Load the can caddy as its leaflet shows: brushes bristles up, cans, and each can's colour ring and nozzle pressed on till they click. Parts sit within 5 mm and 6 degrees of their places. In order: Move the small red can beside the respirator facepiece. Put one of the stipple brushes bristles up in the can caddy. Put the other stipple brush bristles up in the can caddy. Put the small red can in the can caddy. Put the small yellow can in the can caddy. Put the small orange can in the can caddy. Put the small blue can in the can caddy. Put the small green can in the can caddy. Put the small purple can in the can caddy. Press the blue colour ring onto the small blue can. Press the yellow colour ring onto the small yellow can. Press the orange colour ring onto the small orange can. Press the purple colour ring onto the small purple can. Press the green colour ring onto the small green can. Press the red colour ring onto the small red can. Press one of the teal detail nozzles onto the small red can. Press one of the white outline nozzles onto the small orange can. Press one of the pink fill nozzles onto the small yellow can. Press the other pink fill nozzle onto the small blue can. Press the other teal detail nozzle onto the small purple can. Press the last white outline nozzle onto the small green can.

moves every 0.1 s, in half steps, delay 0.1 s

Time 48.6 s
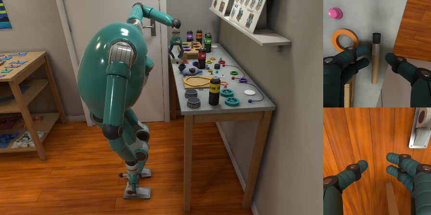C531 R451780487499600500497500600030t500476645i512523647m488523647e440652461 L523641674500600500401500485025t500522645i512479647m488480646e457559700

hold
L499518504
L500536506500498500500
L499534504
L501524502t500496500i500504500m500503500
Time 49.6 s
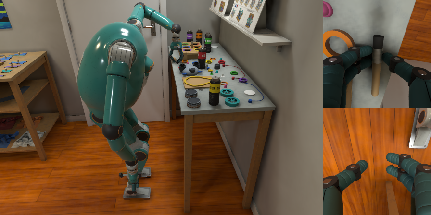C531 R451780486499600500497500600030t500476645i512523647m488523647e440652461 L523650675500600500401500484014t500516645i512485647m488484646e460559700

Lt500501500i500501500m500504500
Lt500495498i500505498m500503499
Lt500483492i500513494m500512495
Lt500473486i500521491m500519491
Lt500471484i500522489m500521489
L500498500i500523489
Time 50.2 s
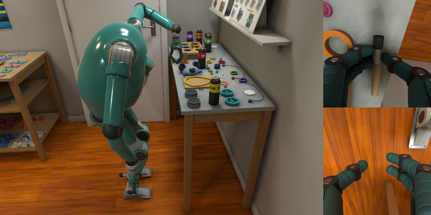C531 R451780487499600500497500600030t500476645i512523647m488523647e440652461 L523650675500600500401500484009t500514645i512487646m488487646e460559700

L500488500m500522489
L500474500
L501454497494496496500e465510504
L504436494488490489500
L514424491482484485500
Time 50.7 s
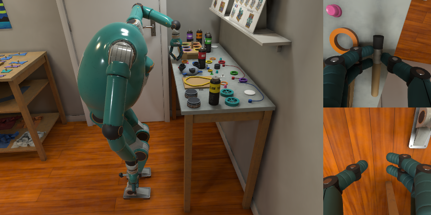C531 R451780487499600500497500600030t500476645i512523647m488523647e440652461 L524642675503600497402502482009t500513645i512487646m488487646e456560701

L526420491478482484500
L539422491475480483500
L545428495473480484500
L551430501473480484500
L553432507476480485500
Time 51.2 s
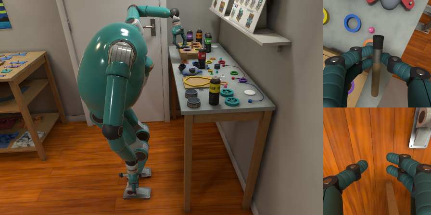C531 R451780486500600500497500600030t500476645i512523647m488523647e440652461 L534620672521595477408511463009t500513645i512487646m488487646e448562701

L555432513476480485500
L556434516473480484500e515502501
L558434520473480484500e515502501
L558432522475480483500
L558434520476480485500
